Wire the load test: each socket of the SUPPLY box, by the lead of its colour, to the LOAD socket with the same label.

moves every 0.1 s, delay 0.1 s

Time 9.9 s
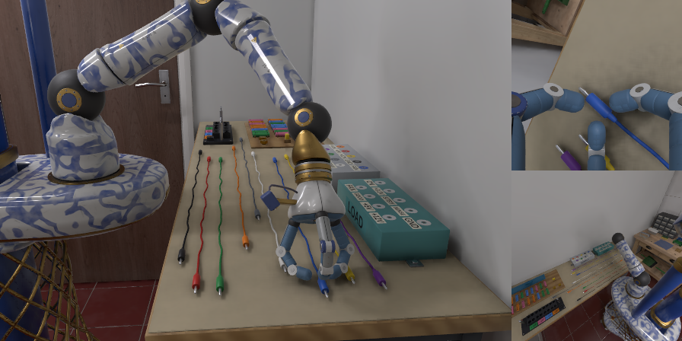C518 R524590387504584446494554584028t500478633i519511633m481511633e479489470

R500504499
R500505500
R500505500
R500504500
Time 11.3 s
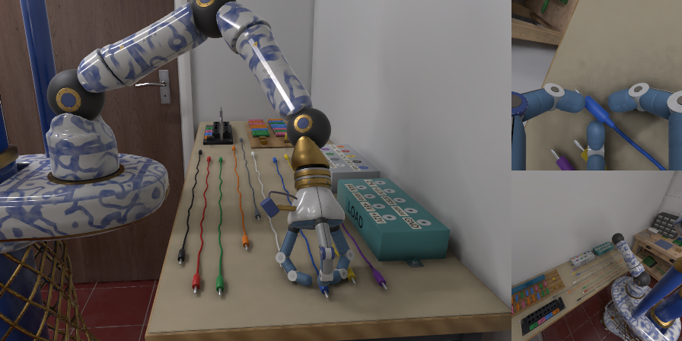C518 R525592387504584446494554584024t500480633i519509632m482509632e479491470

R502504499t500504500i495500501m504499501
Rt500503500i495500500m504499501
R500504498500500500500t500504500i495499500m504499501
Rt500504500i495499500m504499500
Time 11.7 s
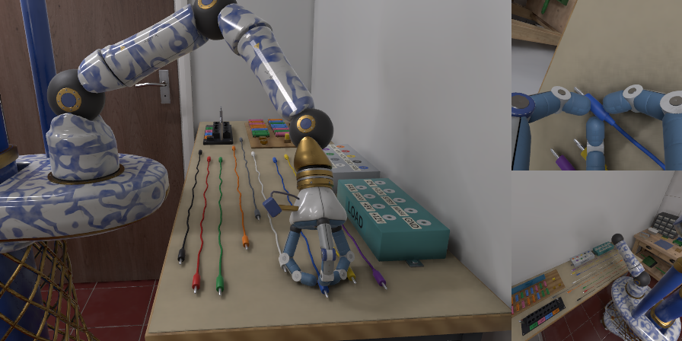C518 R525592387504584446495555584014t500485633i514506632m486506632e480491470

R500503499t500499500i495499500m502500500
Rt500499500i499501500m501501500
Rt500501499i497500498m504499498
Rt500503498i496499497m505499497
hold
Rt500503499i495499497m506499497
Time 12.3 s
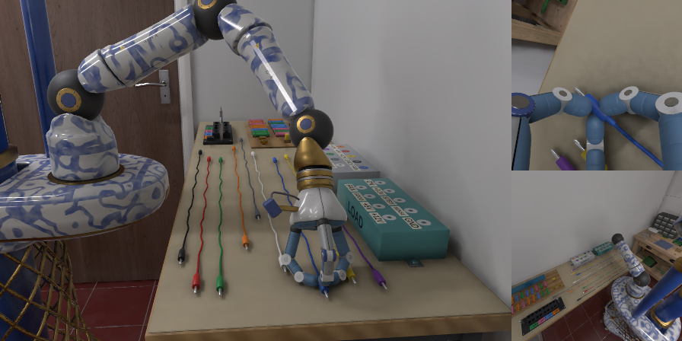C518 R525592387504584446495554584010t500486631i512505632m488505632e480491470

Ri494499496m507498496
Ri493498495m508498495
Rt500502500
Ri492498495
R500500499
R500496499
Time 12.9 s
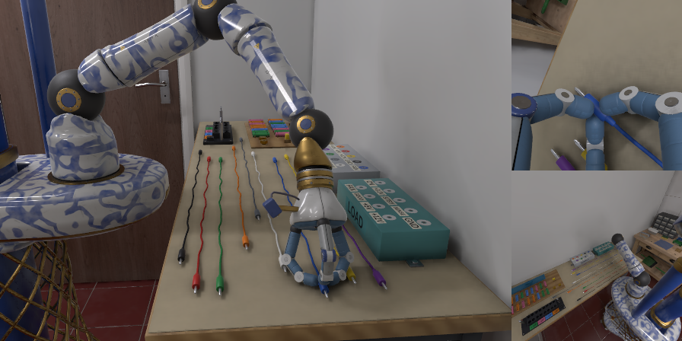C518 R525592387504584446495555584009t500488630i512505632m488505632e480491470

R500491499
R500486500
R500479500502503498500m509498495
R501470501505507496500t500500501
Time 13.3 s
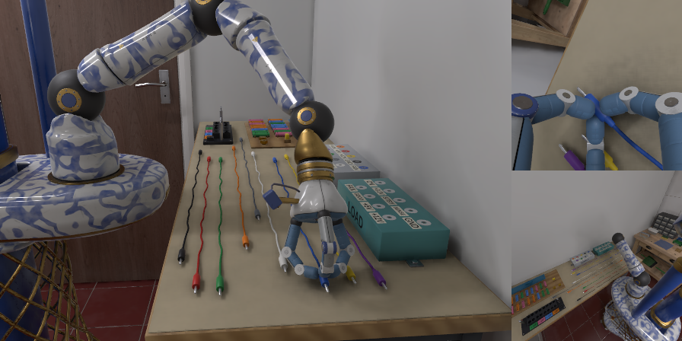C518 R525588387504584446495554584008t500489630i512505632m488505632e479489470

R504458507509512492500
R508449516513517488500
R513450528515520486500i491498494e479474499
R517456538517522486500e482480504
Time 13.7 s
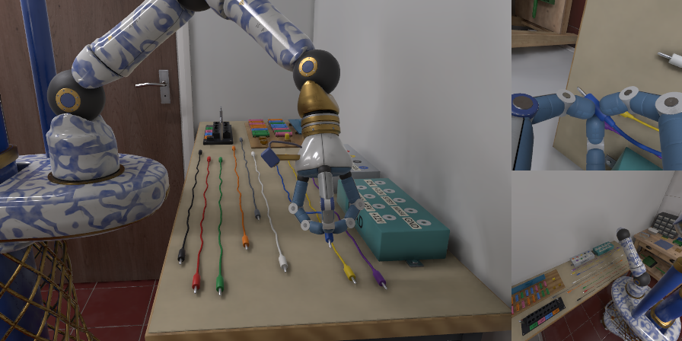C518 R528569392506591458519540590008t500489630i512505632m488505632e471478467

R521463545518522486500e485484505
R522468547518522485500
R522475550518523485500m509498494
R523480552518523484500
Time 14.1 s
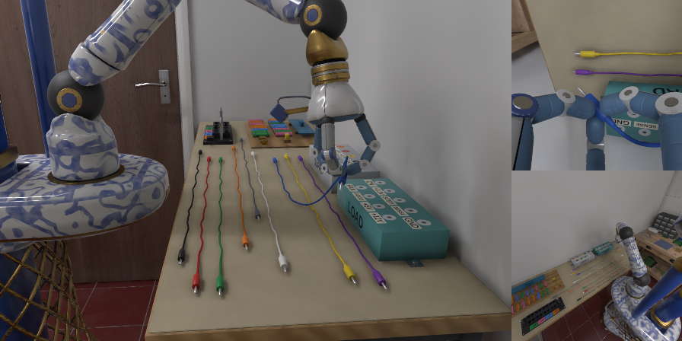C518 R536554412516596479554509584008t500489630i512505632m488505632e464470469

R524487553518523484500t500499501i491499494
R523493553518523484500
R523501553518523484500e490494515
R523506553518523484500
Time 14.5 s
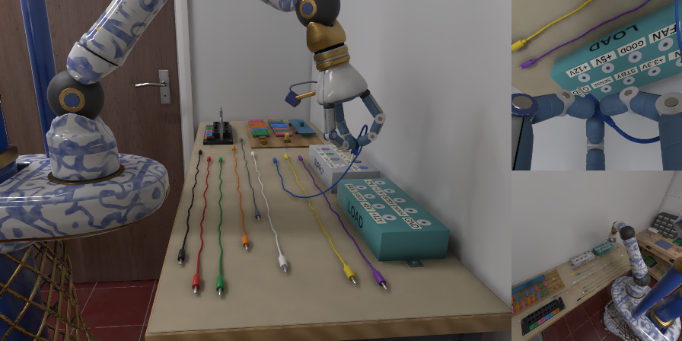C518 R547549435534594495577475559009t500489631i512505632m488505632e458465474

R522515552518523484500
R520522548517522485500
R515529536514518487500
R509534522511513490500
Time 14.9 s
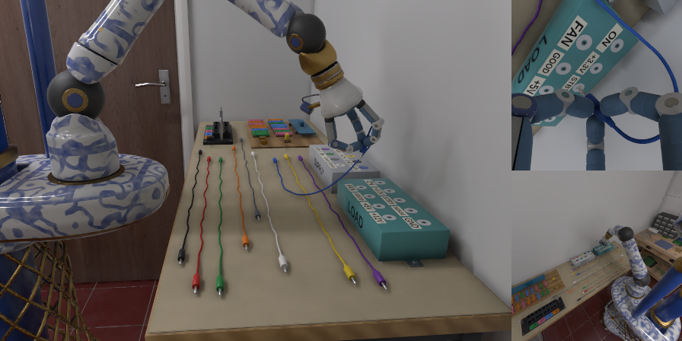C518 R556556457554584504582447522009t500488631i512506632m488505632e455465480

R502531509507508494500
R499523502504505497500t500500501e507504487
R499513500e505502493
Re502501497
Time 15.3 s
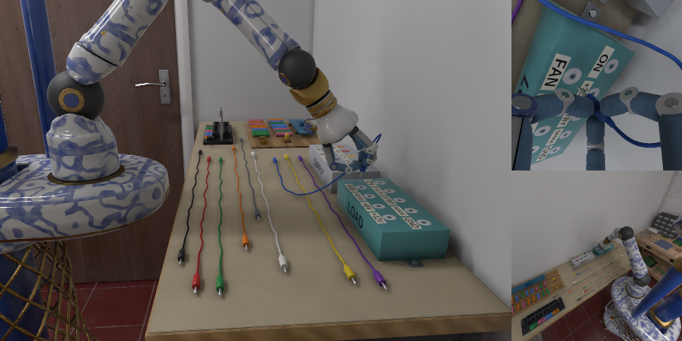C518 R557567461560580505579439507009t500488631i512506632m488505632e458466475

hold
hold
hold
hold
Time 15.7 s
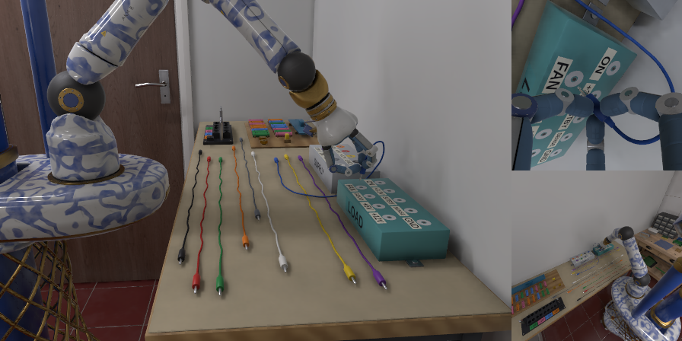C518 R557568461560579505579439507009t500488632i512506632m488505632e459467475

hold
Ri491498494
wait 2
R500500500500500499500
R501503500
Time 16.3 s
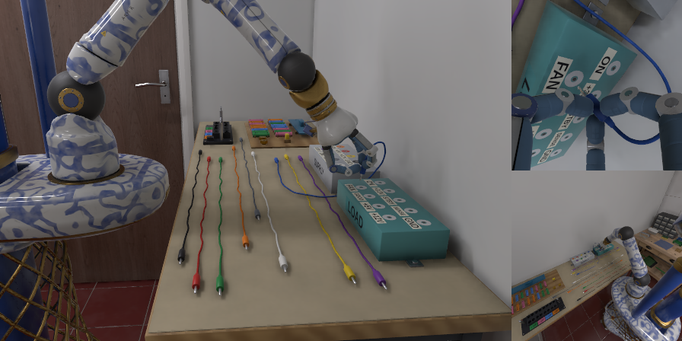C518 R557568461561579505579439507009t500488632i512506632m488505632e459467475

R502509499
R503510499
hold
hold
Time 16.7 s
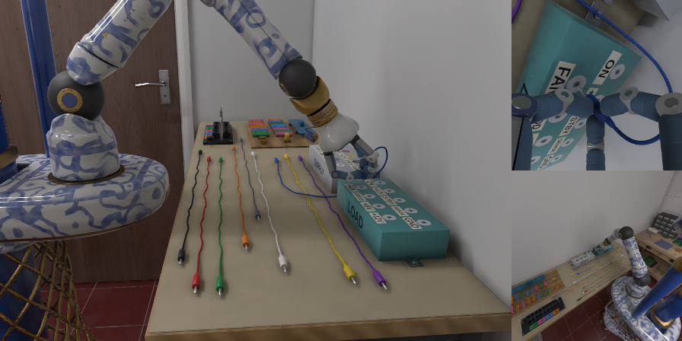C518 R558571460561579505579439507009t500488632i512506632m488505632e461468472

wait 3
R500500500
R500502500
R500503500m509499494
R500503500
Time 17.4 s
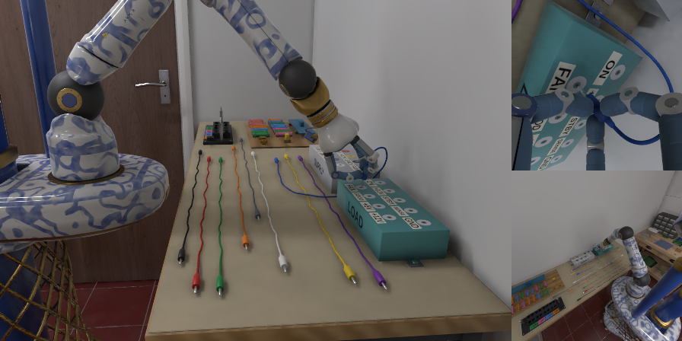C518 R558571460561579505579439507009t500488632i512506632m488505632e461468472

R500503500500500501500
R499501501500500506500
R498499501500500511500
R497499500499500513500
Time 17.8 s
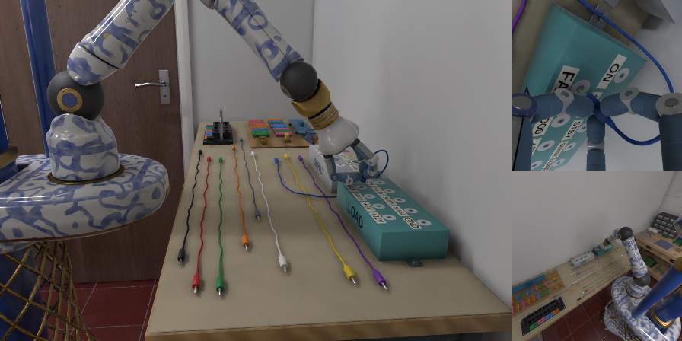C518 R558572460558581505581442507009t500488632i512506632m488506632e462469475

R497499499498500514500t500503497i493497495m507497495
R497499500498500514500i493497496m507497496
R498499500499500513500t500502498
R499500500499501508500
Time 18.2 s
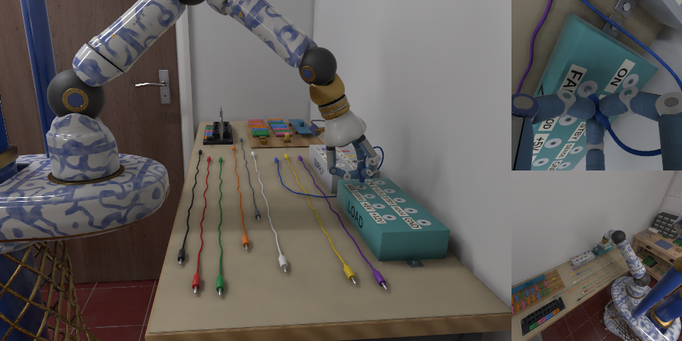C518 R556572460541591503591459508007t500490630i512505632m488505632e466475485

R499500500
R499500500500500500500
hold
hold
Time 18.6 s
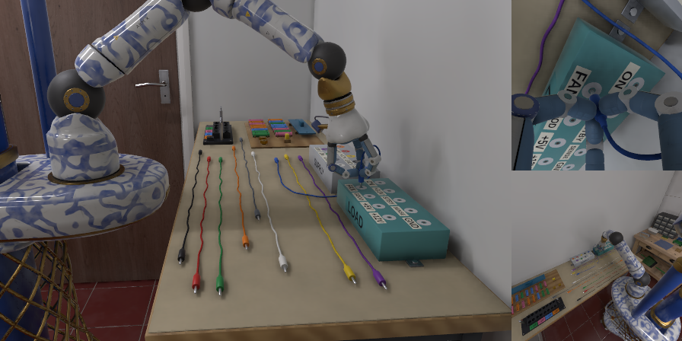C518 R556572460534594502594466508007t500491629i512504632m488504632e467477486

hold
R501500500
R502500500t500503498i489496492m512496492
R502501500t500507496i484494488m516493488
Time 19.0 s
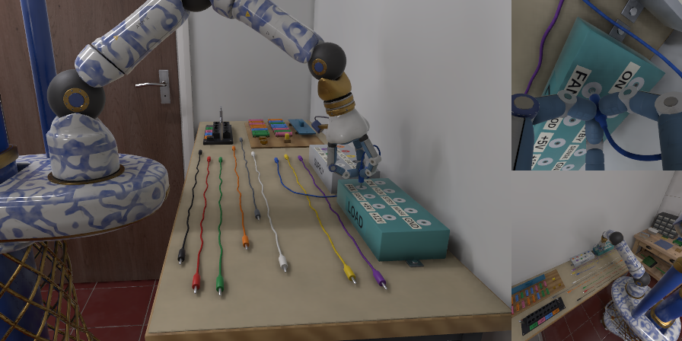C518 R556572460534594503593465508007t500491629i512504632m488504632e467477486

R501503500
R500505500i484493487m516493487
R500506500t500506496
R500507500
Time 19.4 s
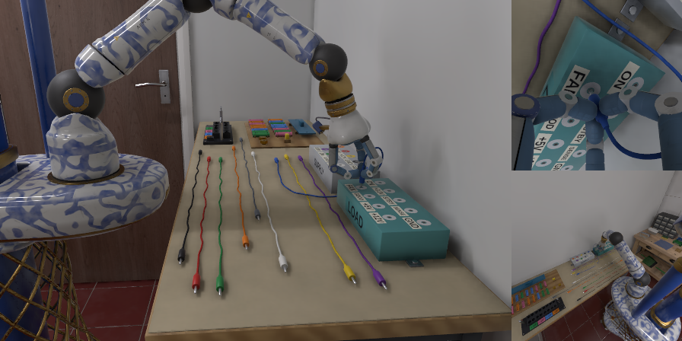C518 R557573460535594503593465508007t500491629i512505632m488505632e468478486

R500507500
hold
hold
hold
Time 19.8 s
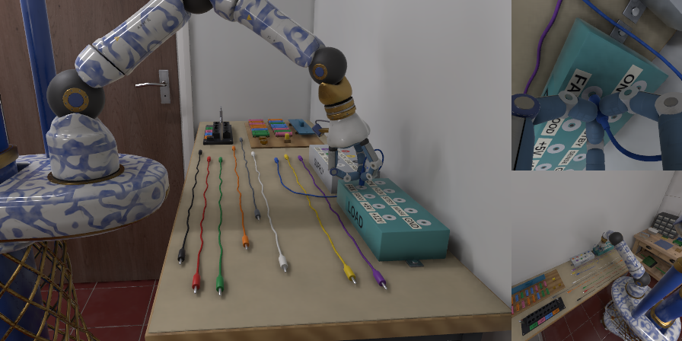C518 R556575460535594503593465508006t500492628i512505632m488505632e468478486

R500501500t500505498i485493489m515493489
R500500500t500502499i493497495m507497495
R500497500t500499500i499500500m501500500
R500493500i501501500m499501500
R501489500t500498500i502501500m498501500
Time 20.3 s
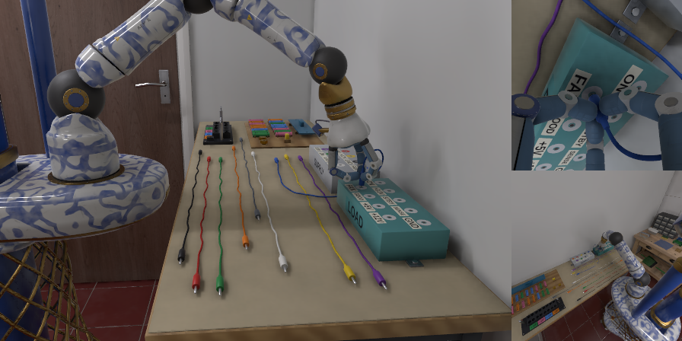C518 R556574460534594503594466508007t500491629i512505632m488504632e468478486

R501488500t500498504i499502500m501502500
R500491500t500501504i499502500m501502500
R500495500
Rt500504501
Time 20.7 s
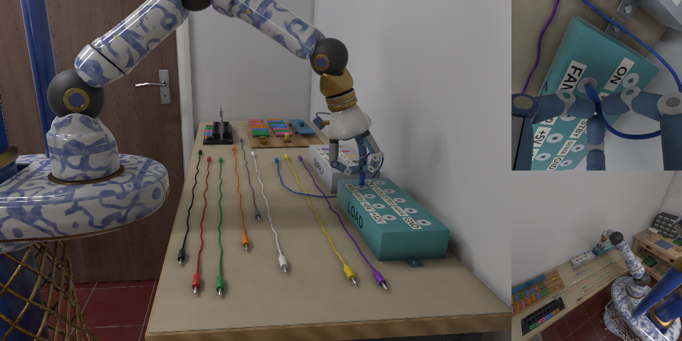C518 R557570460534594503594465508009t500490632i512507632m488506632e467476486

R501499500t500504500
Rt500501500
Rt500502498i496497498m504497498
Rt500502500i498499500m502499500
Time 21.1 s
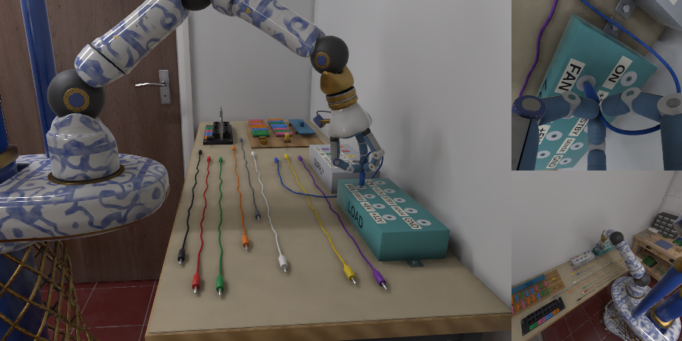C518 R557569460534594503594466508007t500493633i512507632m488507632e467476486

Rt500504500i496498500m504498500
R500503500t500504501i497498501m503498501
R500506500t500505500i496498500m504498500
R500509500t500501500i496497500m504497500
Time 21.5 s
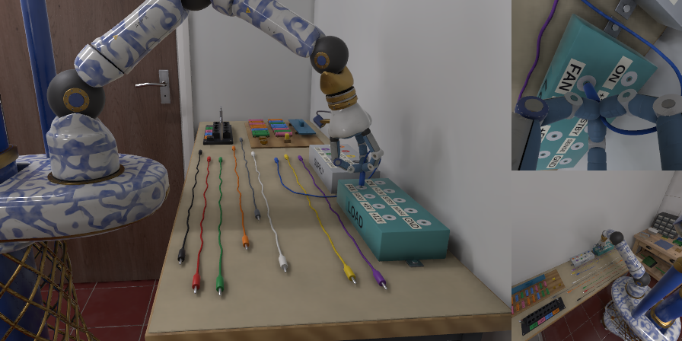C518 R557570460534594503593465508000t500496633i509505633m491505633e467477486

R501510500t500499500i495497499m505497499
R501512500500500501500i500499499m505496499
R501515500
R501517500t500499501
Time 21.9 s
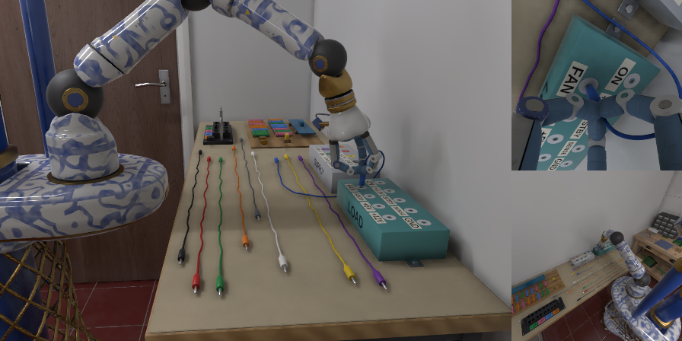C518 R556571460535594503593465508000t500496632i508505633m492505633e467477486

R502519501i500500501
Rt500498502i500500501
Rt500493502m498500501
R503510501t500487502i505503501m493503501
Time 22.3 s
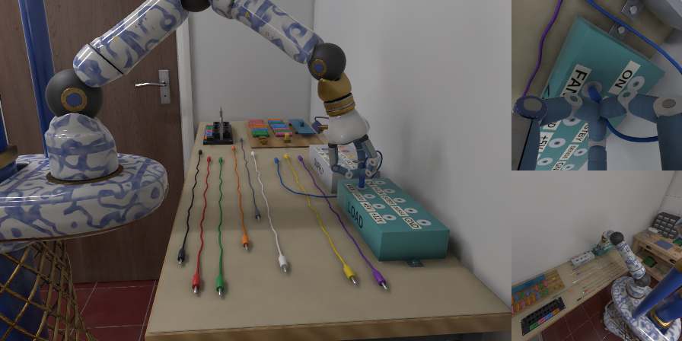C518 R556573460535594503593465508000t500495631i509505631m493505632e468477485

R502506501t500485503i505503502m492504501
R502500501t500486505i507504504m491505503
R501495501t500497501i507504505
R500493500t500503500m499501501
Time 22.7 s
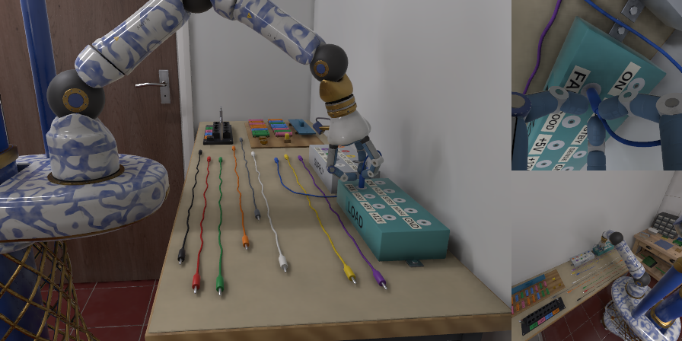C518 R557573460534594503594466508016t500481633i512506631m486508632e468478486

R500493500i499500500m502499500
Rt500503500m503499500
Rm502499500
hold
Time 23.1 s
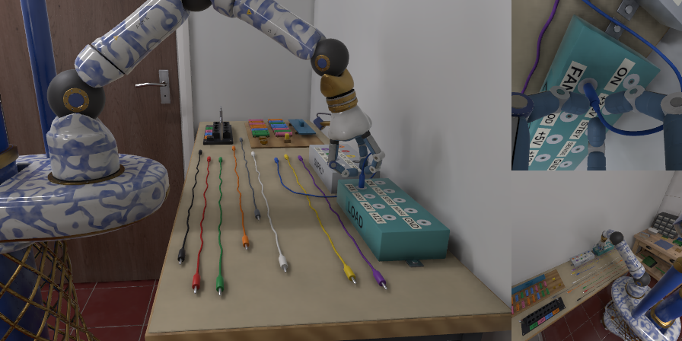C518 R557571460534594503594466508017t500484633i515508633m486508633e467477486

hold
R492491499498497501500t500497500i502501500m498501500
R484480497496493503500t500493500i505503500m494503500
R476470492493487507500m495503500e484484503
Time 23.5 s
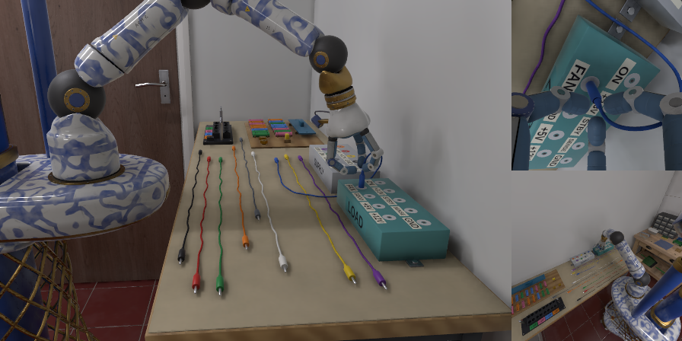C518 R555568460533594502594467512018t500483633i515509633m486508633e466476486

R473466485490481510500e484485501
R476471477488478511500e490490496
R482479469487476512500e499497492
R488487464487475513500e507503490
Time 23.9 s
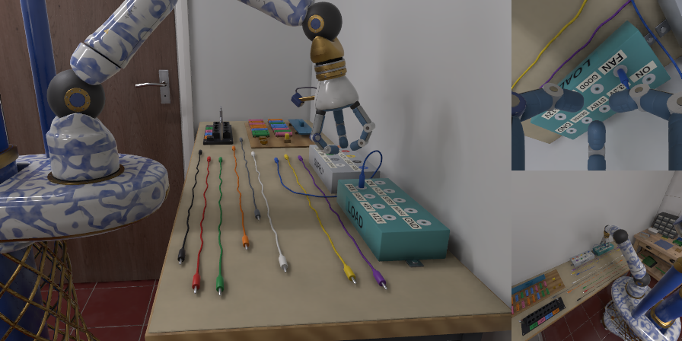C518 R544556452521598495589483542027t500478633i519511633m481511633e460469485

R492493462487476512500e510507490
R493499461487476512500
R493504461487476512500
R493509461486476512500
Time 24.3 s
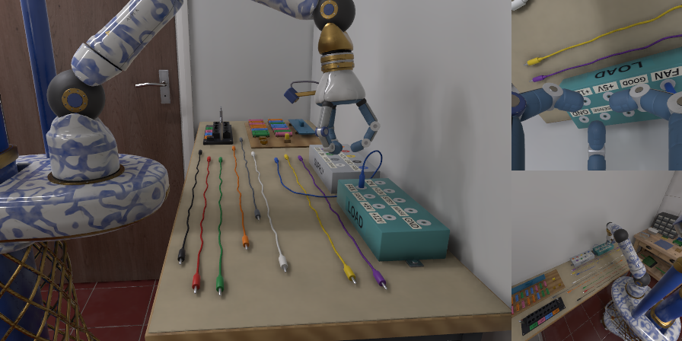C518 R540553435508598481568508572028t500478633i519511633m481511633e463471481

R493515461486476512500
R493521461487476511500
R493526461487476511500
R492532462487475511500
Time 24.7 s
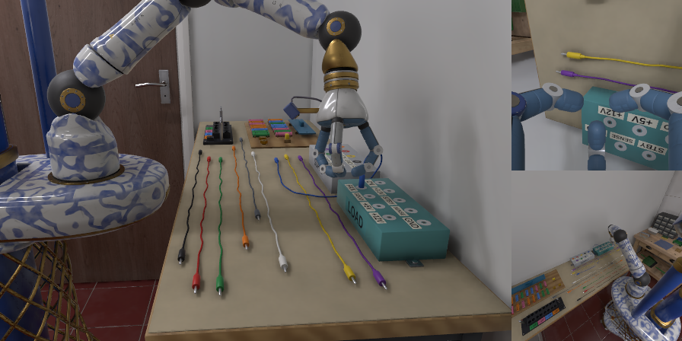C518 R537561417502593464535533587028t500478633i519511633m481511633e468476477

R493537466487476511500e514517501
R494537474489481509500e514519504
R497535485492486506500e512518505
R498529494495490503500
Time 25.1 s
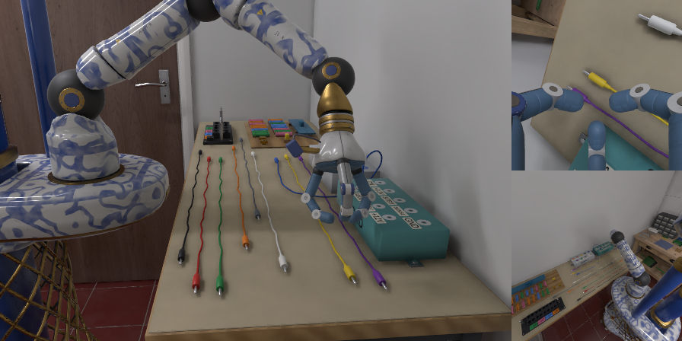C518 R535576404502586449501551586028t500478633i519511633m481511633e474482476

R499521498496494502500
R499511500
hold
R500500500
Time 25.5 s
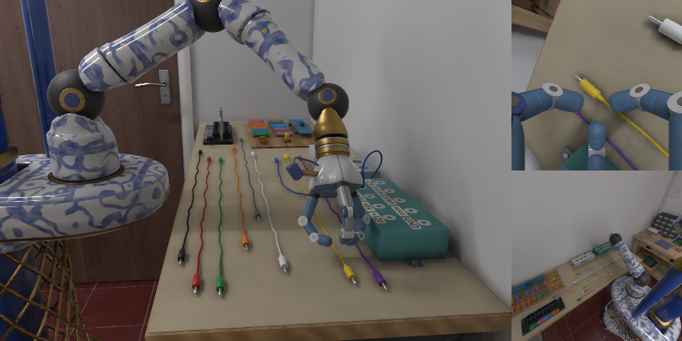C518 R535583403504584445493555583028t500478633i519511633m481511633e477488478

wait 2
R501502498
R502504494
R502507491
R502510489
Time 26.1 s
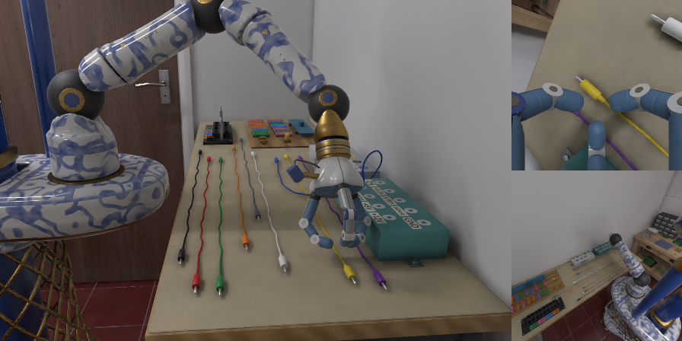C518 R535584402504584446493555583028t500478633i519511633m481511633e478488477

R503511488
R503511488
R502509492501499499500
R501508496
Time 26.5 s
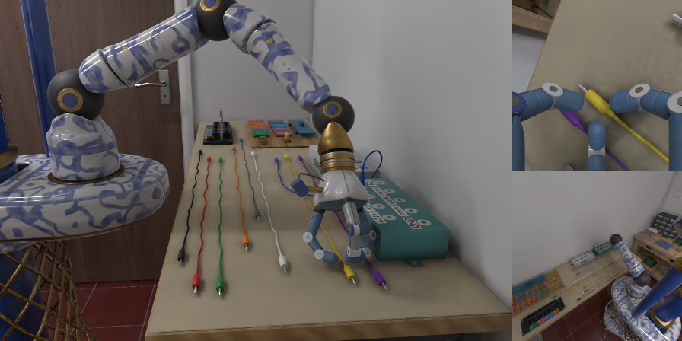C518 R536589397504584446493555584028t500478633i519511633m481511633e480492473

R500508498500500500500
R501509499t500504500i497498500m503498500
R501506500t500506500i495497500m504497500
R502505500
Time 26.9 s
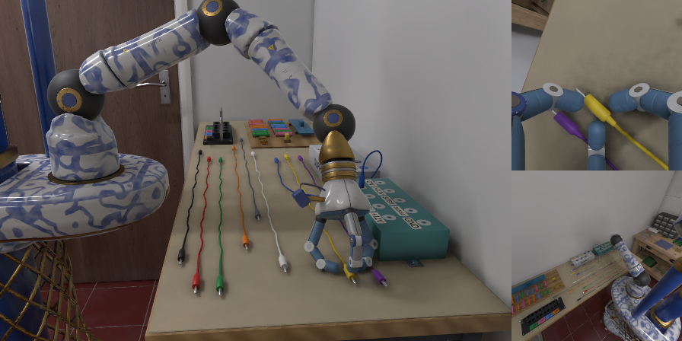C518 R537592396505584446493554584025t500478633i518509632m482510632e481494472

R502504499t500504499i495499500m504499500
Rt500504500i495499500m504499501
Rt500504500i495499500m504499501
Rt500499500i497501500m504499501
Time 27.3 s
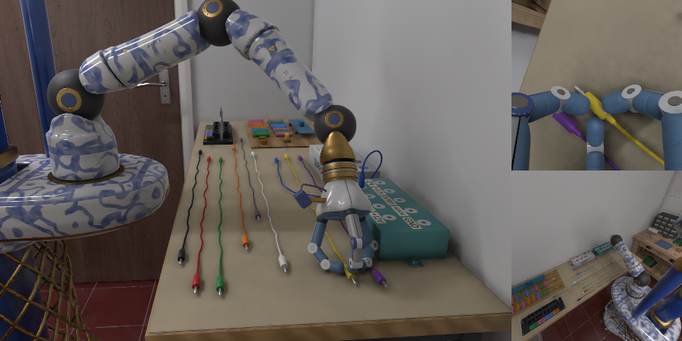C518 R538592396505584446493554584014t500485633i514506632m486506632e481495471

Ri500502500m505499500
Rt500500499i498501499m502501499
Rt500503499i495499498m504500498
Rt500505498i492498496m506499496
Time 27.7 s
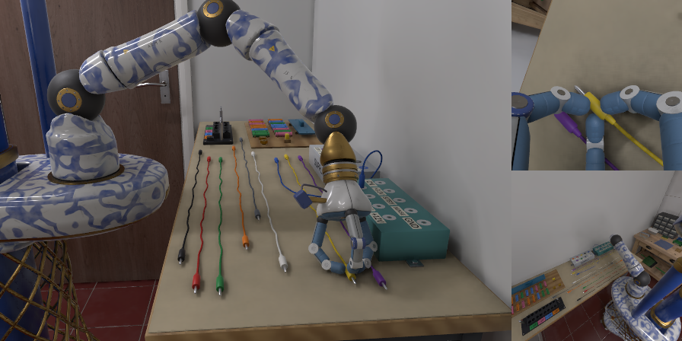C518 R538592396505584446493554584011t500485632i513505632m489505633e481495471

Ri492498496m507498496
Rt500504498i491497495m508498495
hold
hold
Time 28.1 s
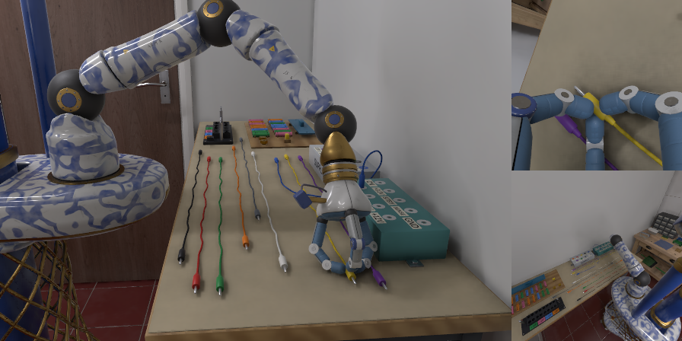C518 R538592396505584446493554584008t500488630i512504632m488504632e481495471

R500499499t500502500m508498495
R500496499
R500491499
R500486500
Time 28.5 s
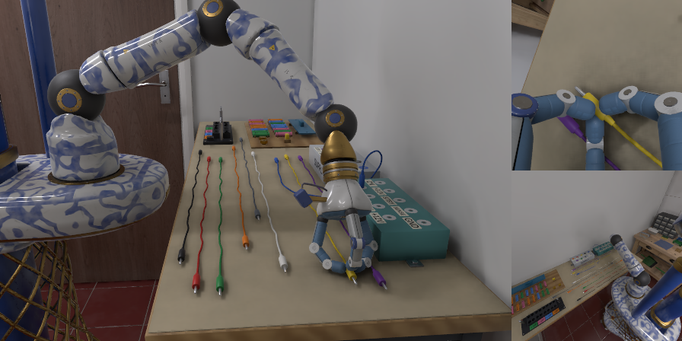C518 R538591396504584446493554584008t500490629i512504633m488505633e481494471

R500479500502503498500
R500472500505507495500
R503463503510513491500
R508459507514518488500e486478486
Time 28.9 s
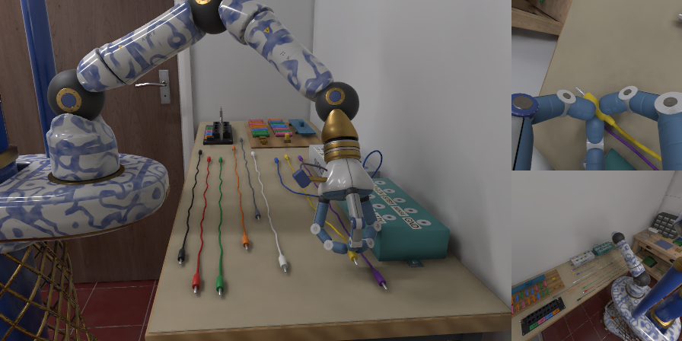C518 R538581396505587450502550587007t500490629i512505633m488505633e478488470

R511464510517521486500
R513472512517523486500
R514479514518523486500
R515483515518522485500
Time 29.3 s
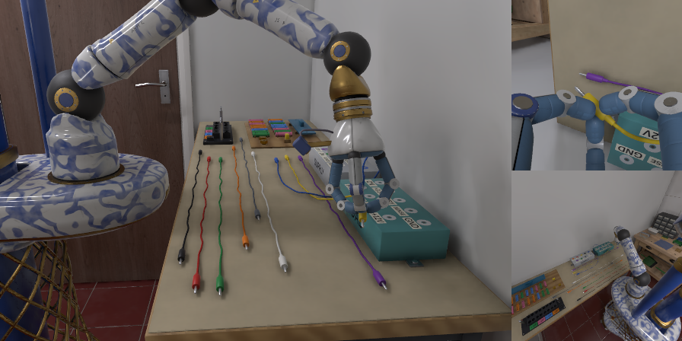C518 R543567401511595470538524589007t500490629i512504633m488505633e473481464

R514486515517522485500
R515488516517523485500
R516490517518523485500
R516491516518522484500
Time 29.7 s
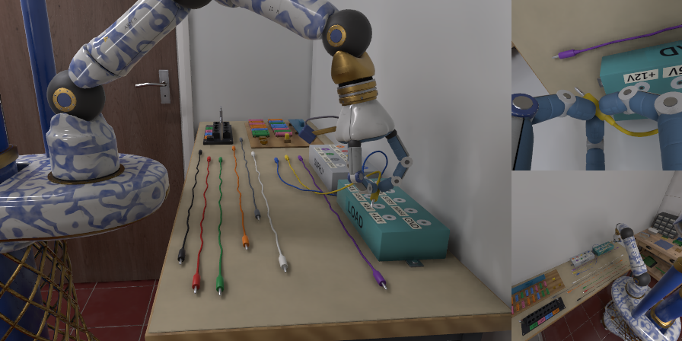C518 R550561409525596489568491573007t500490629i512504633m488505633e470477459

R515494515517522484500
R514496516517522485500
R514500516517522485500e493493499
R513505515517521485500e494494498
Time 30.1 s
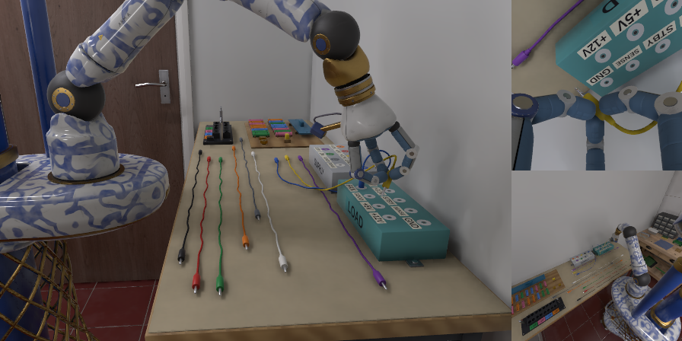C518 R557559416545590501581459541007t500490629i512504633m488505633e466474457

R510514513515518487500e496498494
R507521508511514490500e498501489
R503523504507509494500
R500520501504505497500
